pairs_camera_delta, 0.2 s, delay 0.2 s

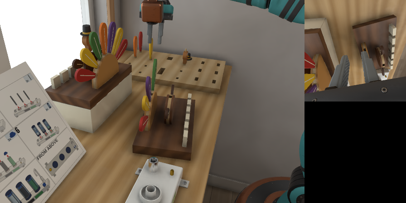R 8 -217 989, -7 97 23, 98 11 -16, 24. Base. Camera 554, 3 -86 -51

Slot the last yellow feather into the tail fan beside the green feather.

position x=-4 y=-41 z=+118 rotation rx=+7.3 ry=+3.2 rz=-0.3
